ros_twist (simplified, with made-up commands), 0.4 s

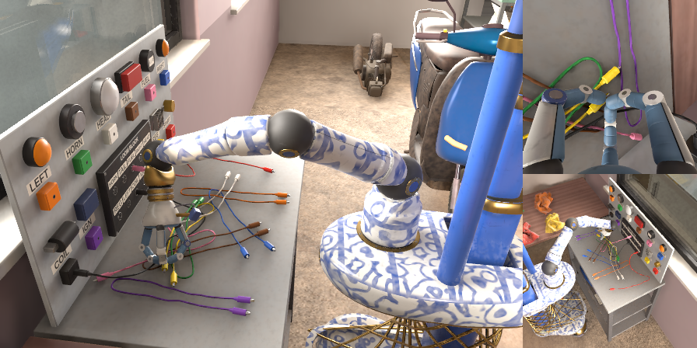R 585 217 26, -13 51 -85, 73 63 26, 4, tips 0 -15 131, 3 1 128, -9 6 129. Base. Camera 264 972 742, 11 -85 -51, -99 -13 1

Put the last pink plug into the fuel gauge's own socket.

twist: {linear: {x: 0.000, y: 0.000, z: 0.019}, angular: {x: 0.00, y: 0.00, z: 0.00}}
gripper: {position: 0.002}
thumb: {thumb_x: 0.000, thumb_y: -0.001, thumb_z: 0.009}
index: {index_x: 0.009, index_y: 0.005, index_z: 0.015}
middle: {middle_x: -0.009, middle_y: 0.005, middle_z: 0.012}
cmd_vel: {linear: {x: 0.000, y: 0.000}, angular: {z: 0.000}}
